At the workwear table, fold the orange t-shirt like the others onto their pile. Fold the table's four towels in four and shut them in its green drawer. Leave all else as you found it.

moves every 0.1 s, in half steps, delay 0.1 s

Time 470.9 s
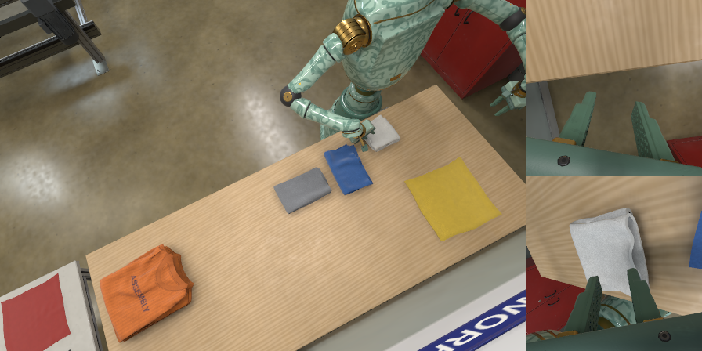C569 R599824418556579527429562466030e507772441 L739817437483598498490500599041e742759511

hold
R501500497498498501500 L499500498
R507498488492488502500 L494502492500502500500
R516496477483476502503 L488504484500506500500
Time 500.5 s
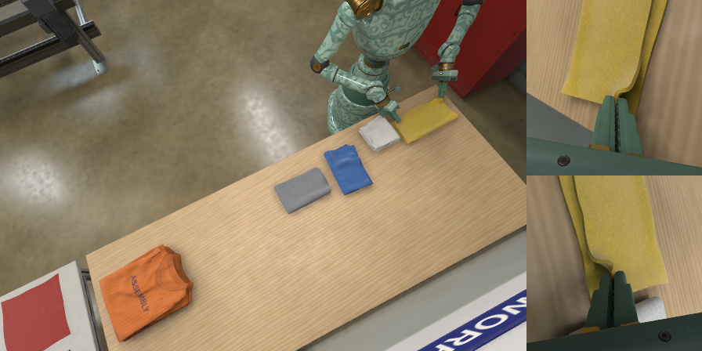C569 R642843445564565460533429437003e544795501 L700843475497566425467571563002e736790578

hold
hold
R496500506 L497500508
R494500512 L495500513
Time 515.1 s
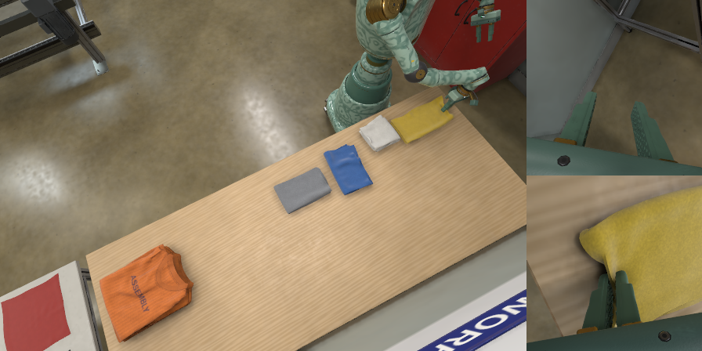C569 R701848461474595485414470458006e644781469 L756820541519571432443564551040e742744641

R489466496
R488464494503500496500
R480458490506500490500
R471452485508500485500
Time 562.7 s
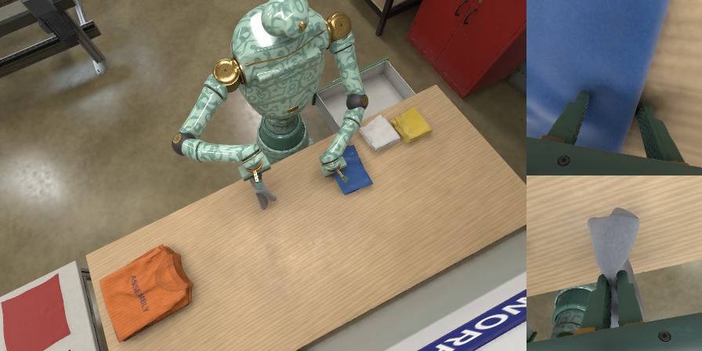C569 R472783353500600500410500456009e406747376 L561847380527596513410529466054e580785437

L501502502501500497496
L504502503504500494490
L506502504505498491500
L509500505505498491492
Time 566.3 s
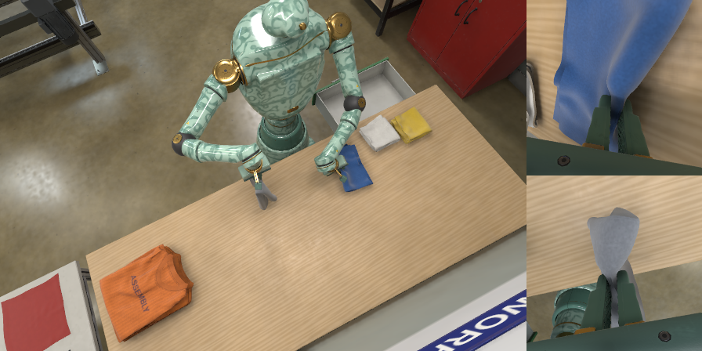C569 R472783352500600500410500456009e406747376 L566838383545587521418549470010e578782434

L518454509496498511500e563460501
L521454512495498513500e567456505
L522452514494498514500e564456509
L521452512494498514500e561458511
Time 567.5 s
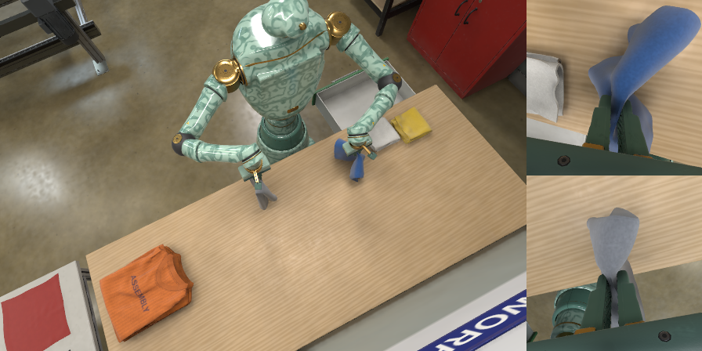C569 R472783352500600500410500456009e406747376 L579810389514599506410515460009e611765446

L512456507494496514500e523486520
L510454506495496513500e519484517
L509456505494496512500e517486516
L506472504e511488510
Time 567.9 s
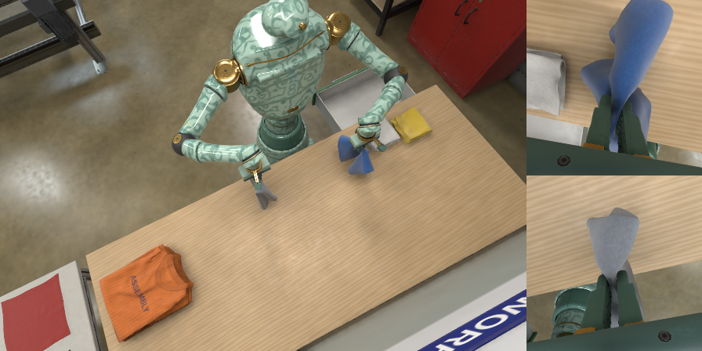C569 R472783352500600500410500456009e406747376 L582801390504600502410505457009e615761451

L502492504499498503500
hold
hold
L500498500
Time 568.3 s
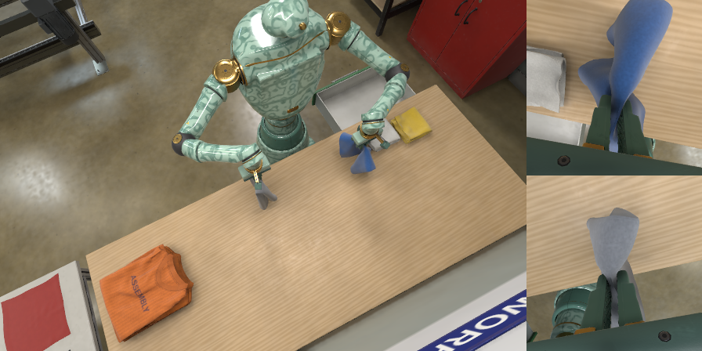C569 R472783352500600500410500456009e406747376 L582800391503600502410504456009e616761451

hold
hold
hold
hold
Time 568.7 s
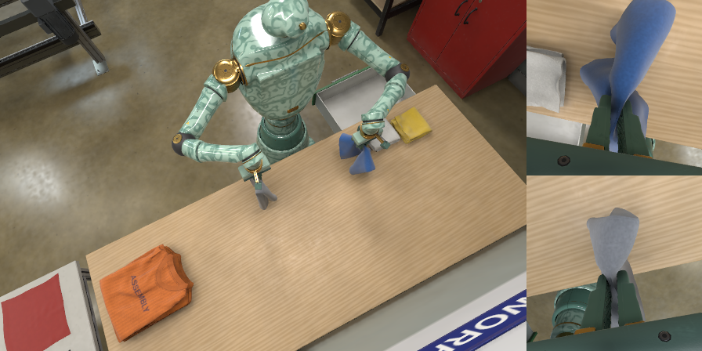C569 R472783352500600500410500456009e406747376 L582800390503600502410504456009e616760451

hold
hold
hold
hold
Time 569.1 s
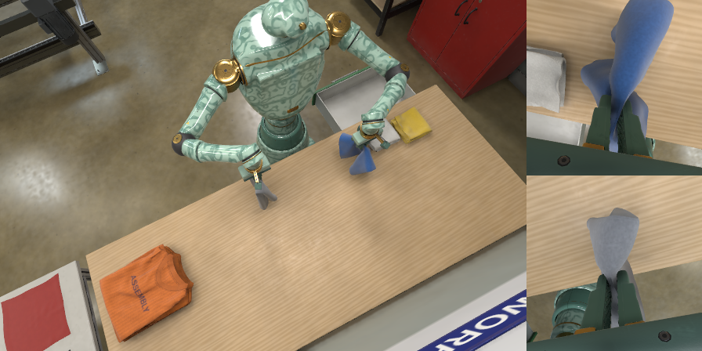C569 R472783352500600500410500456009e406747376 L582800391503600502410504456009e616760451

hold
hold
hold
hold
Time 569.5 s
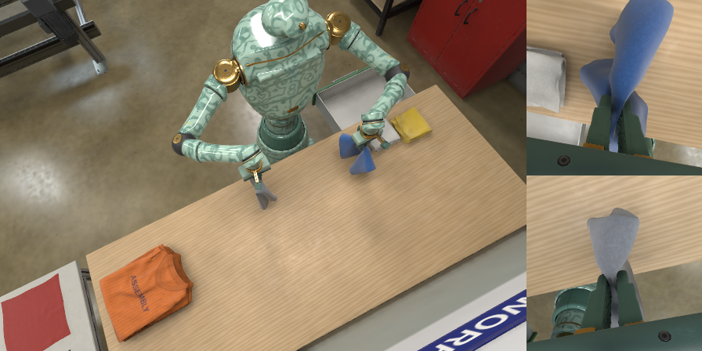C569 R472783352500600500410500456009e406747376 L582800391503600502410504456009e616760451

hold
hold
hold
hold
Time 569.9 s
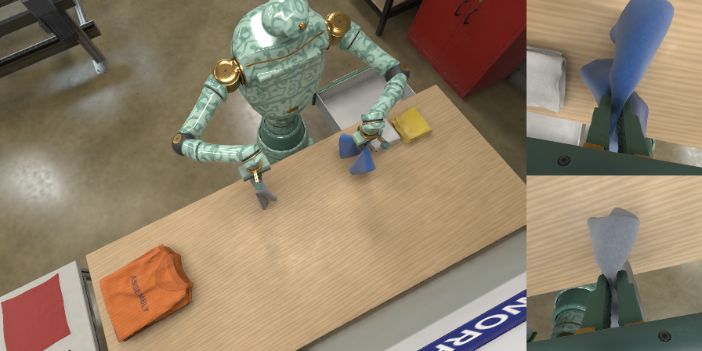C569 R472783352500600500410500456009e406747376 L582800391503600502410504456009e616760451

hold
hold
hold
hold
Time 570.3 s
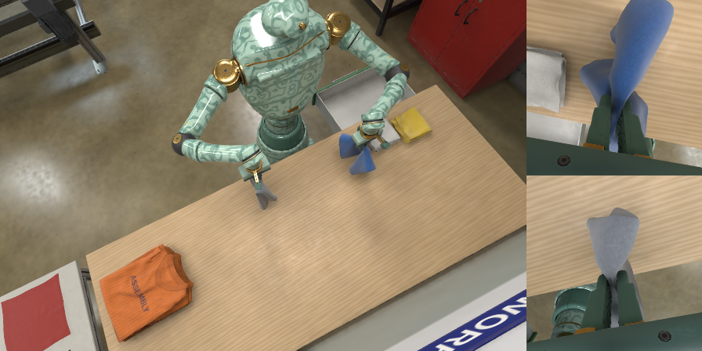C569 R472783352500600500410500456009e406747376 L582800391503600502410504456009e616760451

hold
hold
hold
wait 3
L499488521499500503500
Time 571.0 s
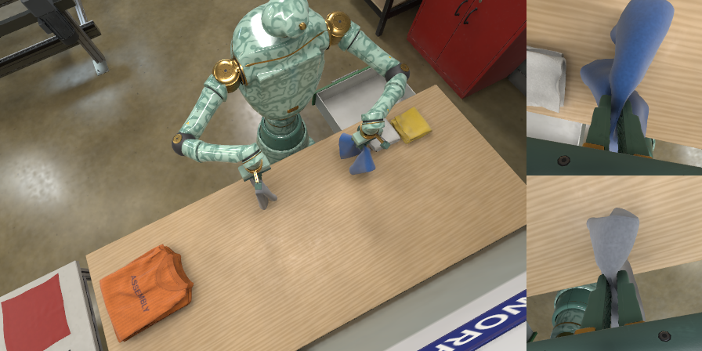C569 R472783352500600500410500456009e406747376 L582800391503600502410504456009e616760451

L498476541
L499470549497500504500
L499472549
L498472547500500504500
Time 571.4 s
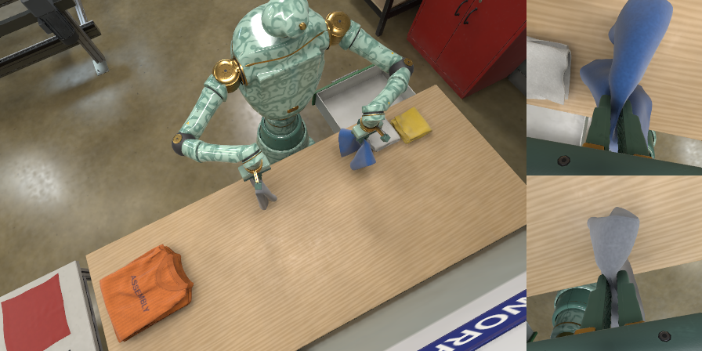C569 R472783352500600500410500456009e406747376 L582795398502600500410502457009e622756458

L497474548
L498482550e518490533
L499492554501500502500
L498496556
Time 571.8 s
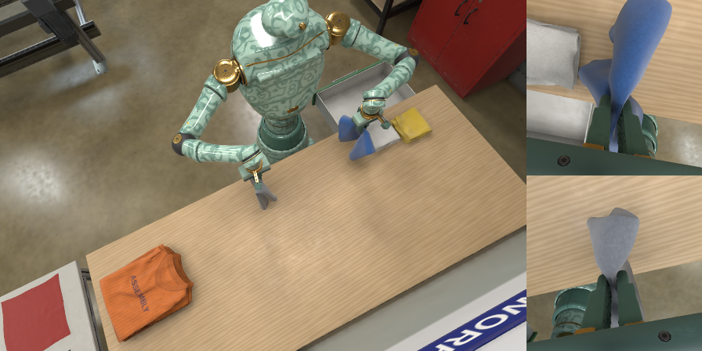C569 R472783352500600500410500456009e406747376 L582791409501600500410500457009e626754465

L498496556
L500496555
L498496556
L497496555
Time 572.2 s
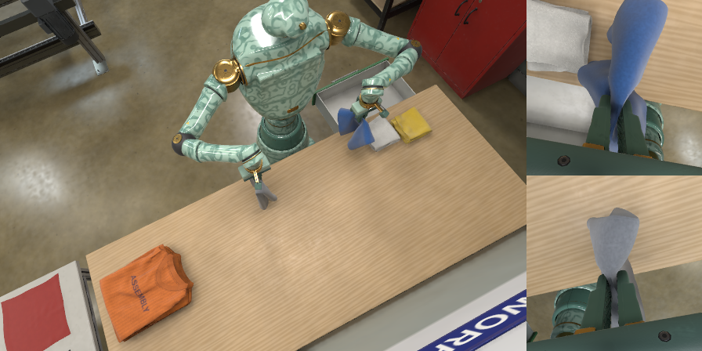C569 R472783352500600500410500456009e406747376 L582790421500600500410500457009e629751474

L498496552e510498539
L499498534
hold
hold
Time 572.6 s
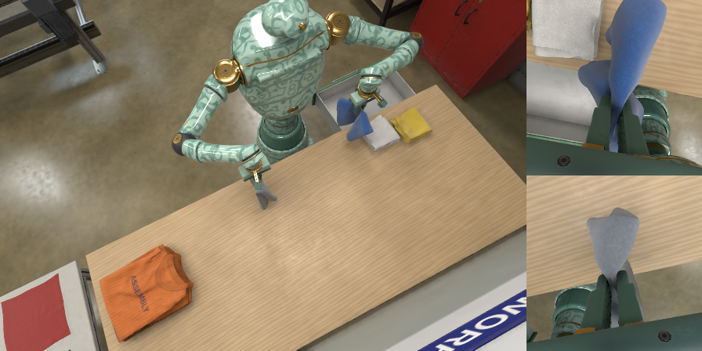C569 R472783353500600500410500456009e406747376 L582790429500600500410500457009e631751480

hold
hold
hold
B499501500
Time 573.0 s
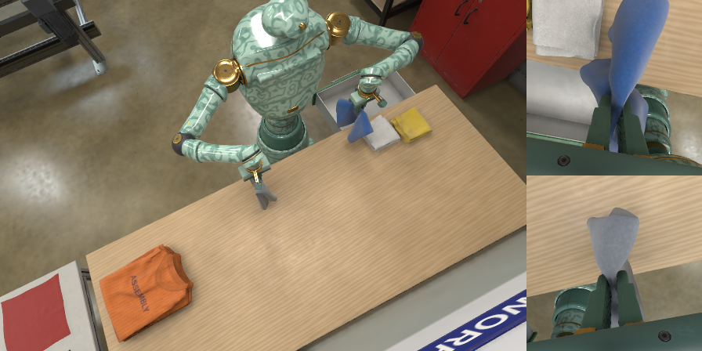C569 R472783352500600500410500456009e406747376 L582790429500600500410500457009e631751480

B493504500
B484509501
B476515502
B469520502
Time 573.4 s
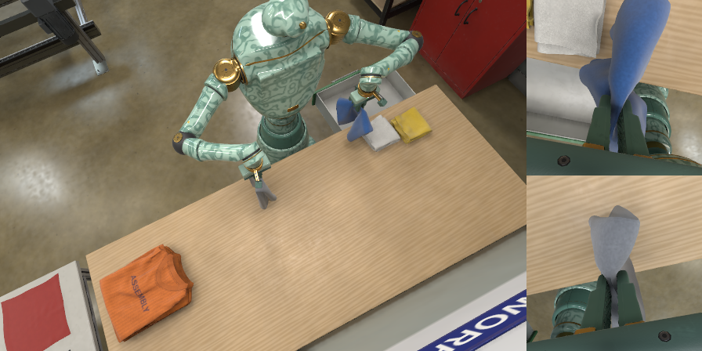C569 R472784357500600500410500456009e407747383 L582790434500600501410501456009e632751487

B462523502
B458526503
B455527503
B455527503
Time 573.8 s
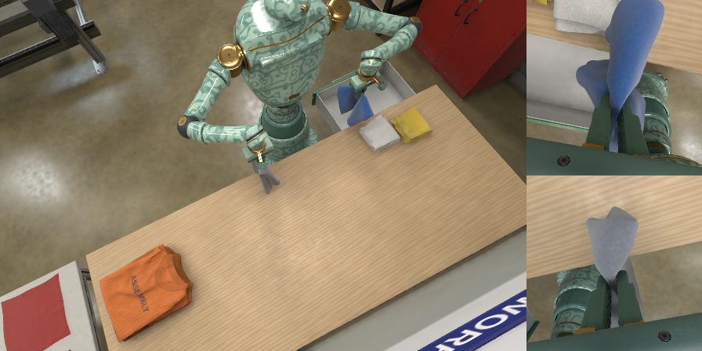C569 R476783377500600500410500455009e410747403 L585790455500600500410500456009e634751509

B458526503
B462524502
B467521502
B475516502
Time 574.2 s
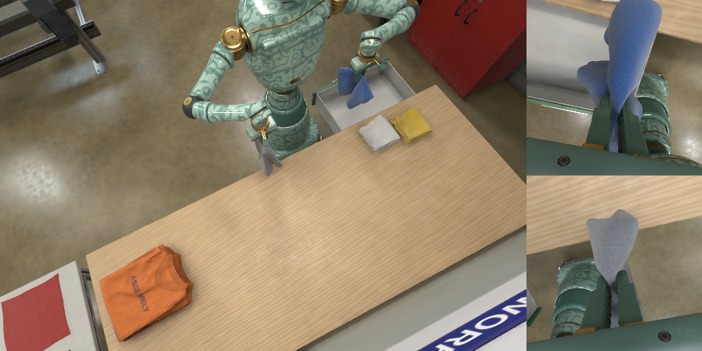C569 R479783398500600500411500455009e413747422 L587790476500600500411500455009e636751530

B483510501
B492505500
B498505500
B501512500
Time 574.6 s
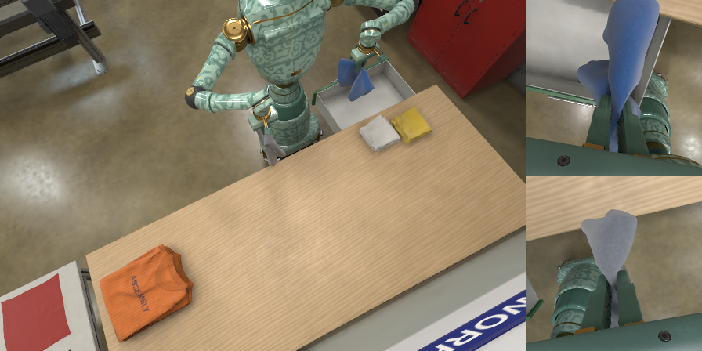C569 R480783405500600500411500455009e414747427 L588790484500600500411500455009e637751536

B501522500
B500531500
B500538500
B500544500
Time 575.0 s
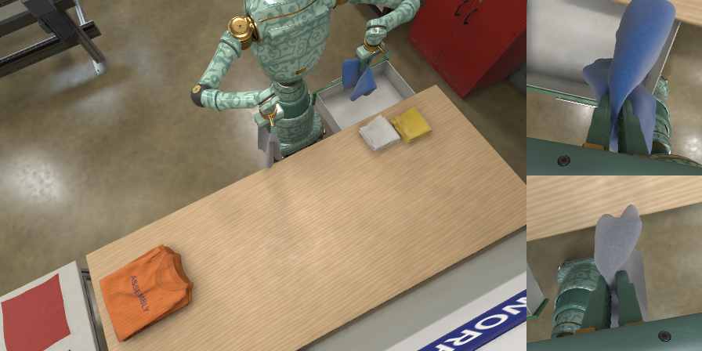C569 R490783410500600500411500455009e425747432 L598790488500600500411500455009e648751541

B500550500
B499553500
B499556500
B500555500
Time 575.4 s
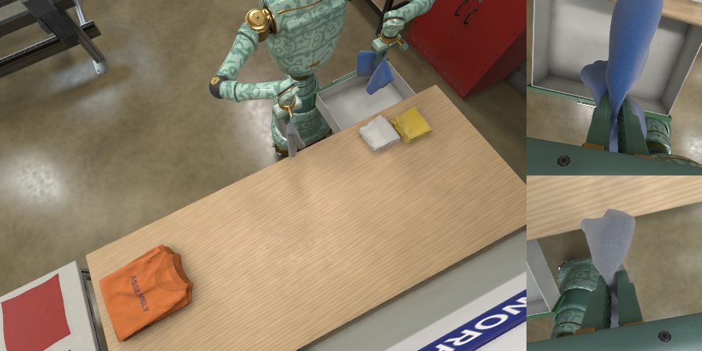C569 R509783419500600500411500455009e445747443 L618790498500600500411500455009e668751551

B500553500
B500548500
B500543500
B499537500
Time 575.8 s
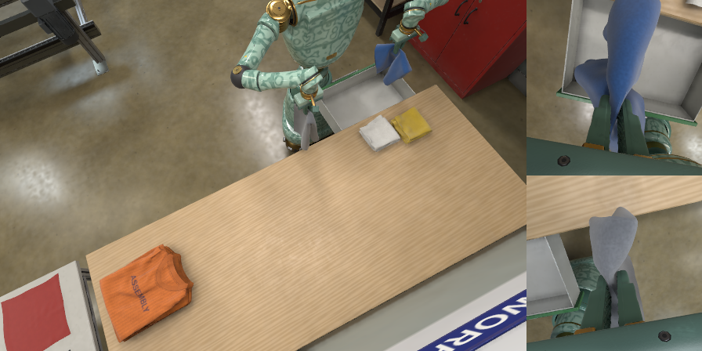C569 R529783429500600500411500455009e464747452 L637790508500600500411500455009e687751561

B499529500
B500519500
B500509501
hold
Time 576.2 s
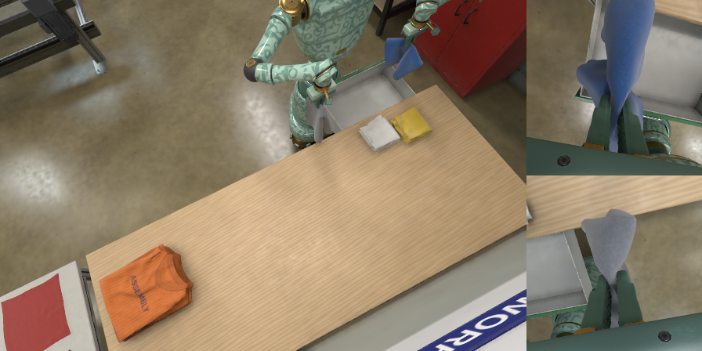C569 R539783434500600500411500455009e473747456 L647790513500600500411500455009e695751565

hold
hold
hold
hold
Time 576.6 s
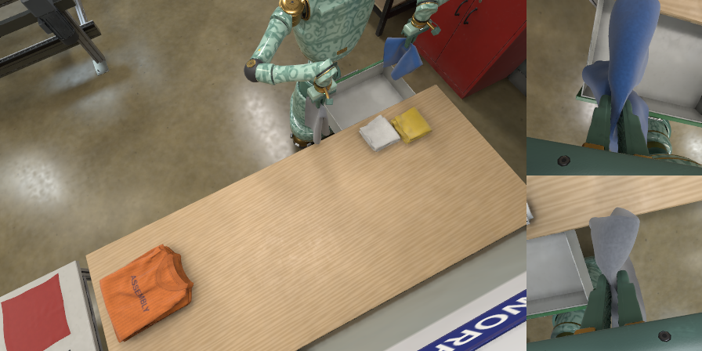C569 R539783434500600500411500454009e473747456 L647790513500600500411500455009e695751565

hold
hold
hold
hold
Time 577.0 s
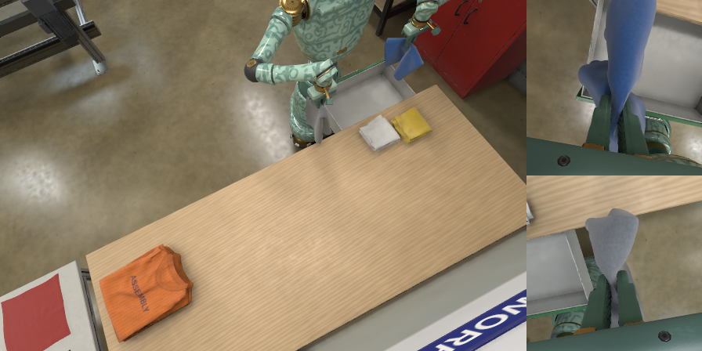C569 R539783434500600500411500454009e473747456 L647790513500600500411500455009e695751565

hold
hold
hold
hold
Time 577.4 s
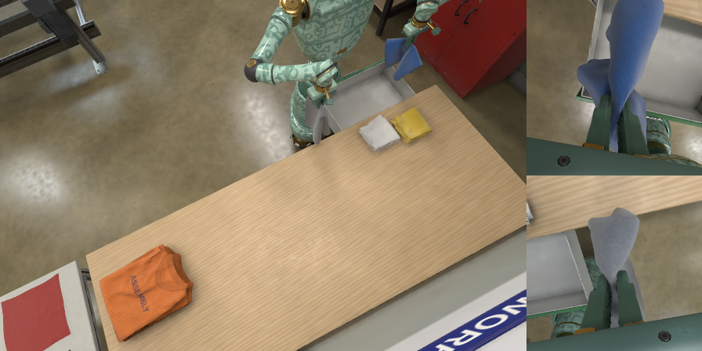C569 R539783434500600500411500454009e473747456 L647790513500600500411500455009e695751565

hold
hold
hold
hold
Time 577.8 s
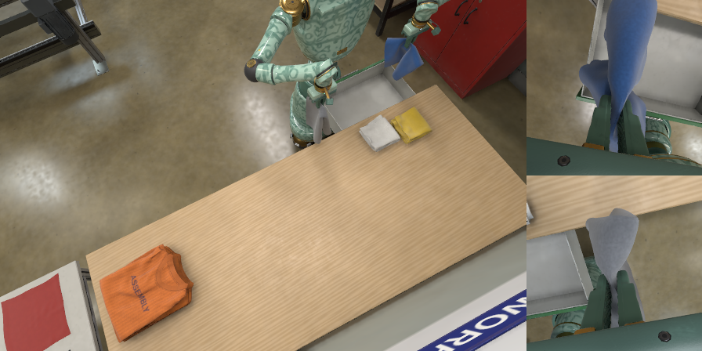C569 R539783434500600500411500454009e473747456 L647790513500600500411500455009e695751565

hold
hold
hold
hold
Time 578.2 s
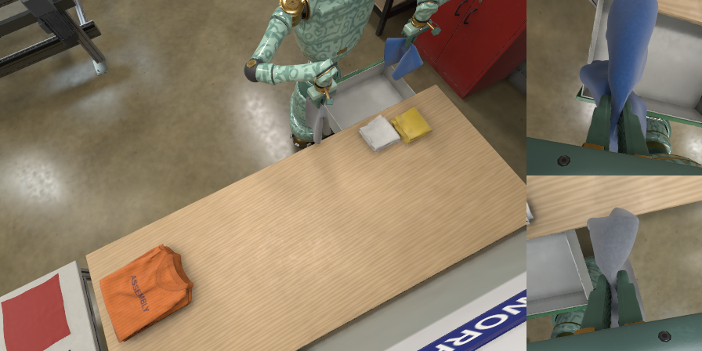C569 R539783434500600500411500454009e473747456 L647790513500600500411500455009e695751565

hold
hold
hold
hold
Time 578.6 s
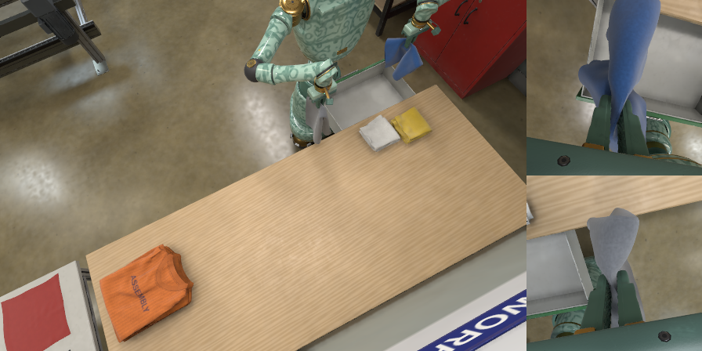C569 R539783434500600500411500454009e473747456 L647790513500600500411500455009e695751565

hold
hold
hold
hold
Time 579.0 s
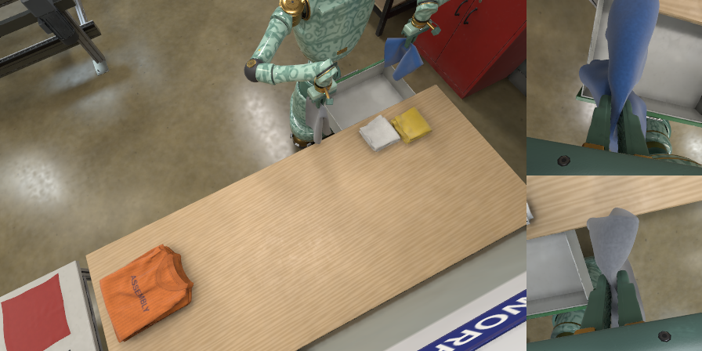C569 R539783434500600500411500454009e473747456 L647790513500600500411500455009e695751565

hold
hold
hold
hold
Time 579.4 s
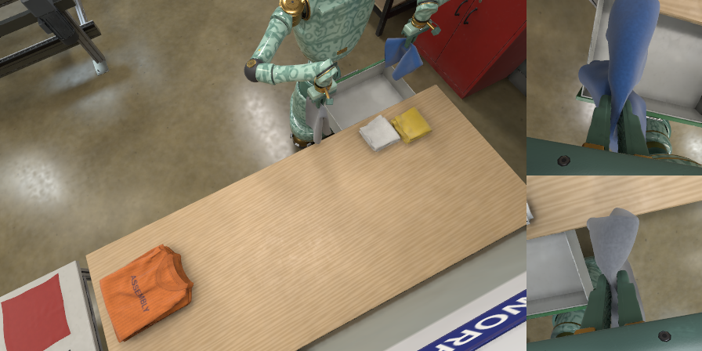C569 R539783434500600500411500454009e473747456 L647790513500600500411500455009e695751565

hold
hold
hold
hold
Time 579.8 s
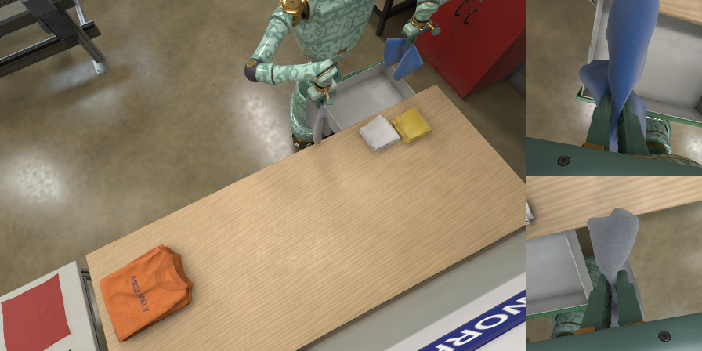C569 R539783434500600500411500454009e473747456 L647790513500600500411500455009e695751565

hold
hold
hold
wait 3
L500520500501500497500
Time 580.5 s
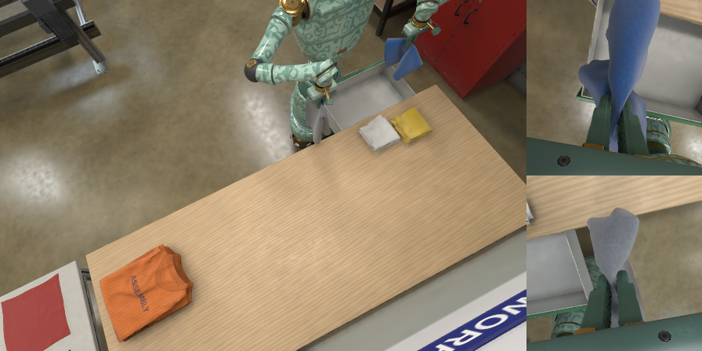C569 R539783434500600500411500454009e473747456 L647790513500600500411500455009e695751565

L500542500504500494500
L502550499503502492500
L502548499503502492500
L503548501503502492500
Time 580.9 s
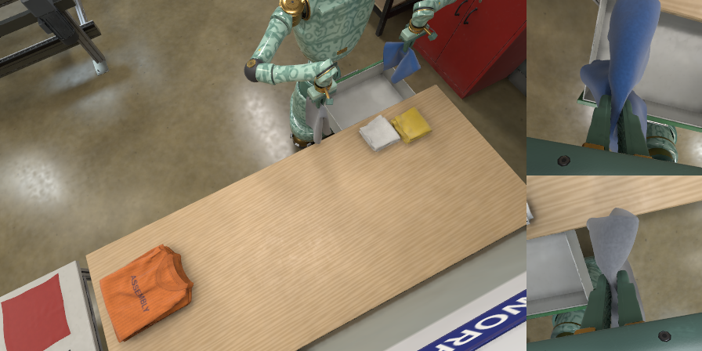C569 R539783434500600500411500454009e473747456 L647798513505600503411505456009e694756563

L502548499503500492500
L502548499503500492500e488534493
L500550500504502489500e487536491
L498550501506502488500e485532483
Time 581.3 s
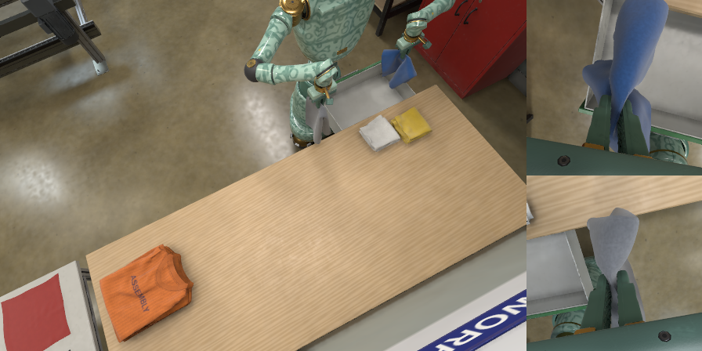C569 R539783434500600500411500454009e473747456 L648809513511599505411512456009e691763562

L497550499505500487500e482530477
L495552498506500484500e481530474
L495554498506500484500
L495554498506500486500
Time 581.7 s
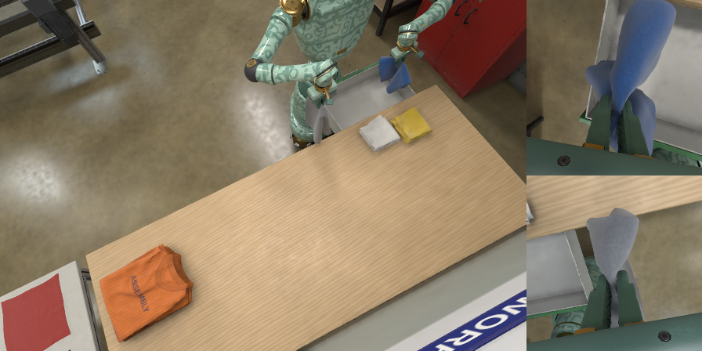C569 R539783434500600500411500454009e473747456 L647821512521597510412523458009e687770557

L495552498506500486500
L495550498506500484500
L495548498506500486500
L496530500505500491500
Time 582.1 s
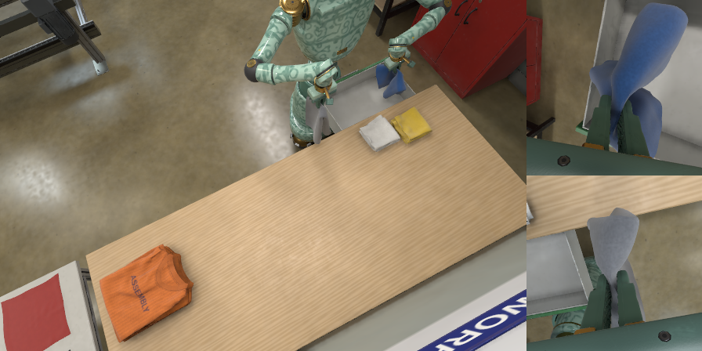C569 R539783434500600500411500454009e473747456 L646833512531594515416535459009e682776551

hold
hold
hold
hold
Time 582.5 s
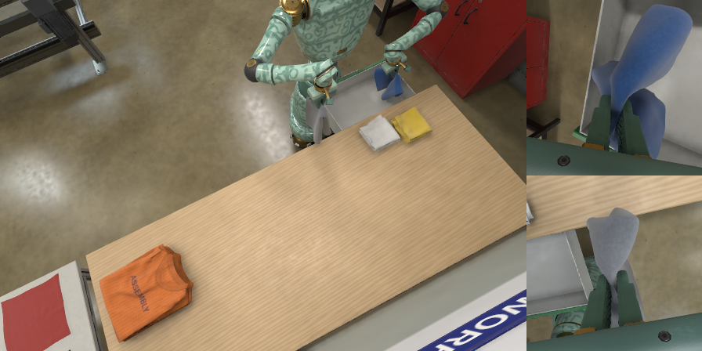C569 R539783434500600500411500454009e473747456 L646836512533593516416537459009e682777551

L500498500501500497500
hold
hold
L501500502
